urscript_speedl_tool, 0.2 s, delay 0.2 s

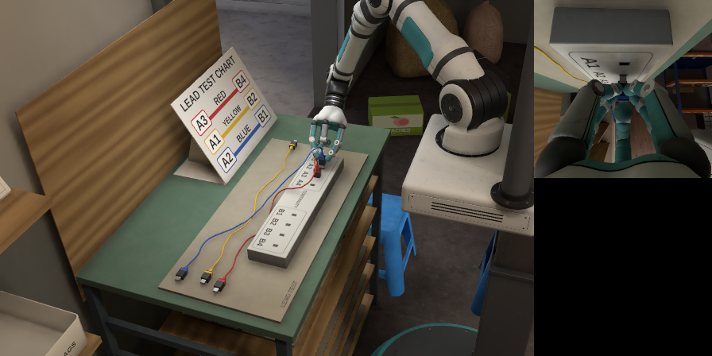R 92 1032 1542, -27 68 -68, 33 -60 -73, 18, tips 0 -14 146, 13 -3 146, 11 12 150, 13 -17 93, -14 -7 150. Base. Camera 1122, -4 58 81, 100 8 0

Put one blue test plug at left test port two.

speedl(in_tool([0.002, -0.011, 0.008, 0.00, 0.00, 0.00]), a=5)
rq_move(249)
set_thumb([0.000, 0.000, 0.000])
set_index([0.000, 0.000, 0.000])
set_middle([0.000, 0.000, 0.000])
set_ring([0.000, 0.000, 0.000])
set_little([0.000, 0.000, 0.000])
set_base([0.000, 0.000, 0.00])
